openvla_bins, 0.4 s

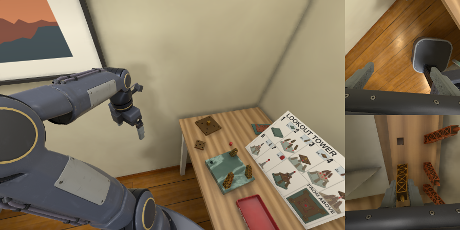R 766 655 342, 12 70 71, 97 -23 7, 20. L -165 55 611, 0 71 71, 82 41 -41, 110. Base. Camera 800, 0 -71 -71

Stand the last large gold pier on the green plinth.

129 88 118 127 115 118 0 128 128 128 128 128 128 255 128 128 128
